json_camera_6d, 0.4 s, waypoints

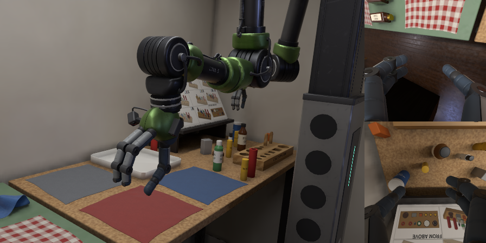R 291 -78 1636, -6 98 18, -54 12 -83, 70, tips 0 -44 145, 12 44 147, -12 44 147. L -83 110 589, -38 90 -24, 50 41 76, 60, tips 0 39 145, 12 -38 146, -12 -38 146. Base. Camera 1226, 6 -98 -19
{"right": {"position": [0.291, -0.078, 1.636], "rotation": [0.841, 0.146, -0.521, -0.537, 0.120, -0.835], "gripper": 0.070, "thumb": [0.000, -0.044, 0.145], "index": [0.012, 0.044, 0.147], "middle": [-0.012, 0.044, 0.147]}, "left": {"position": [-0.083, 0.110, 0.589], "rotation": [-0.779, -0.166, 0.605, 0.502, 0.414, 0.760], "gripper": 0.060, "thumb": [0.000, 0.039, 0.145], "index": [0.012, -0.038, 0.146], "middle": [-0.012, -0.038, 0.146]}, "base": [0.000, 0.000, 0.000]}

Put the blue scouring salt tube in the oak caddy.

{"right": {"position": [0.300, -0.073, 1.718], "rotation": [0.836, 0.148, -0.528, -0.545, 0.124, -0.829], "gripper": 0.070, "thumb": [0.000, -0.045, 0.146], "index": [0.012, 0.044, 0.147], "middle": [-0.012, 0.044, 0.147]}, "left": {"position": [-0.083, 0.110, 0.589], "rotation": [-0.779, -0.166, 0.605, 0.502, 0.414, 0.760], "gripper": 0.061, "thumb": [0.000, 0.039, 0.145], "index": [0.012, -0.038, 0.146], "middle": [-0.012, -0.038, 0.146]}, "base": [0.000, 0.000, 0.000]}
